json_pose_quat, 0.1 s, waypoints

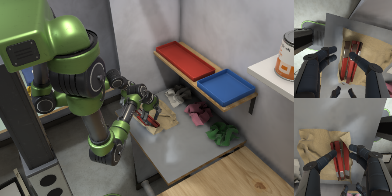R 439 44 968, 0 0 -100, -99 -12 0, 29, tips 0 -24 145, 12 23 147, -12 23 146. L 398 202 967, 0 0 -100, 99 12 0, 30, tips 0 24 146, 12 -23 147, -12 -23 146. Base. Camera -50 -884 1997, 35 68 -64, 86 -50 -7
{"right": {"position": [0.439, 0.044, 0.968], "rotation": [0.000, -0.749, 0.663, 0.002], "gripper": 0.029, "thumb": [0.000, -0.024, 0.145], "index": [0.012, 0.023, 0.147], "middle": [-0.012, 0.023, 0.146]}, "left": {"position": [0.398, 0.202, 0.967], "rotation": [0.001, 0.662, 0.750, 0.000], "gripper": 0.030, "thumb": [0.000, 0.024, 0.146], "index": [0.012, -0.023, 0.147], "middle": [-0.012, -0.023, 0.146]}, "base": [0.000, 0.000, 0.000]}

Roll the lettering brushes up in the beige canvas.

{"right": {"position": [0.436, 0.046, 0.965], "rotation": [0.011, -0.750, 0.661, -0.010], "gripper": 0.024, "thumb": [0.000, -0.019, 0.144], "index": [0.012, 0.019, 0.146], "middle": [-0.012, 0.019, 0.145]}, "left": {"position": [0.398, 0.202, 0.963], "rotation": [0.016, 0.662, 0.750, 0.010], "gripper": 0.023, "thumb": [0.000, 0.018, 0.144], "index": [0.012, -0.019, 0.145], "middle": [-0.012, -0.019, 0.146]}}
